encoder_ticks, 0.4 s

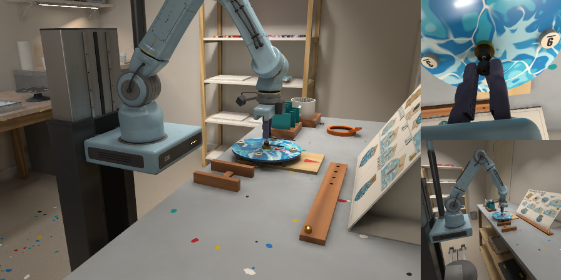R joints -8 29 -8 119 -2 37 -15, 494 15 77, 1 0 -100, -2 100 0, 14. Torso joints 524. Base. Camera 766 -926 364, -42 86 -30, 90 43 -1
1957,2377,1960,3403,2021,2472,1873,14,524,0,0,2048

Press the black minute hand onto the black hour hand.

1961,2378,1960,3404,2022,2470,1871,0,523,0,0,2048
